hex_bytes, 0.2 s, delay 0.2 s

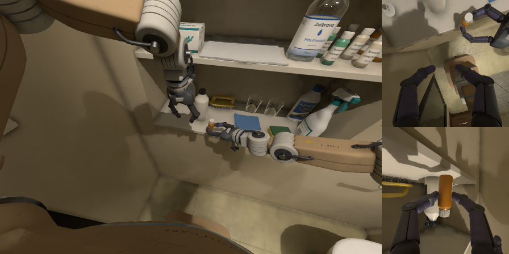R 101 459 418, -54 44 72, -80 -1 -60, 19, tips 0 -19 145, 0 17 146. L -24 333 352, 8 98 15, 87 0 -50, 40, tips 0 28 146, 0 -28 147. Camera 524, 0 74 67, 100 0 0

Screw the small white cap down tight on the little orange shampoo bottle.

7EB6448408BC7E085EF64800800800800800800800801800800800800ADF800800800800800800
